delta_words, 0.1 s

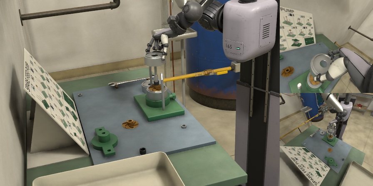R 21 435 1290, -36 88 -31, -65 0 76, 49, tips 12 -1 104, 13 82 105, 5 38 53, -8 36 47. Base. Camera 658, -3 41 91, 100 8 0

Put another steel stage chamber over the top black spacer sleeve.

R down 43 close 15t501525499i501473500m500500500r500500500 B500500500
